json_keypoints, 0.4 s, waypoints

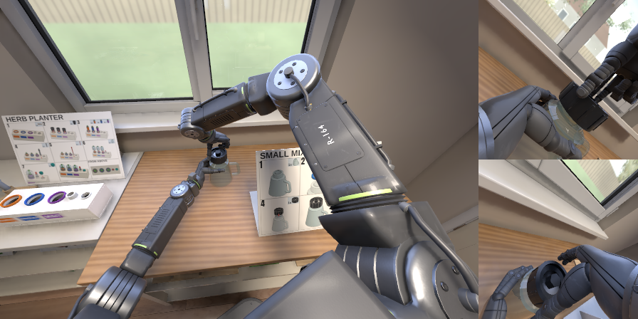R 602 -210 960, 0 0 -100, 39 -92 0, 81, tips 13 -10 103, 20 90 104, 5 90 105, -8 33 55, -18 33 50. L 604 -206 895, -2 -100 -7, -100 2 0, 80, tips 14 10 103, 18 -82 105, 4 -84 106, -10 -86 103, -23 -88 85. Base. Head -29 43. Camera 127 -41 1375, 64 -36 -68, -49 -87 0
{"right": {"points": [602.7, -210.1, 1080.5, 583.0, -163.7, 960.6, 621.7, -256.5, 960.4], "thumb": [12.5, -10.2, 103.3], "index": [20.0, 89.6, 104.0], "middle": [5.0, 89.7, 105.2], "ring": [-8.3, 33.5, 55.3], "little": [-18.0, 32.8, 50.2]}, "left": {"points": [607.0, -86.0, 903.3, 554.2, -204.6, 894.7, 654.2, -206.9, 895.0], "thumb": [13.6, 9.6, 103.2], "index": [17.7, -81.8, 105.2], "middle": [4.1, -84.1, 105.8], "ring": [-10.2, -86.2, 102.8], "little": [-23.2, -88.2, 84.9]}, "base": [0.0, 0.0, 0.000], "head": [-0.513, 0.742]}

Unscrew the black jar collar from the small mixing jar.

{"right": {"points": [602.5, -209.6, 1080.8, 583.7, -163.1, 960.7, 619.9, -257.0, 960.8], "thumb": [12.6, -10.1, 103.6], "index": [19.7, 90.3, 103.9], "middle": [5.0, 89.8, 105.1], "ring": [-8.3, 34.0, 55.1], "little": [-17.6, 32.7, 49.8]}, "left": {"points": [607.2, -86.5, 903.1, 562.0, -205.2, 894.6, 646.8, -207.1, 894.7], "thumb": [11.5, -21.3, 104.1], "index": [16.1, -54.7, 105.1], "middle": [4.7, -67.1, 105.6], "ring": [-9.8, -78.1, 104.0]}, "base": [-0.1, -0.1, 0.000], "head": [-0.510, 0.741]}
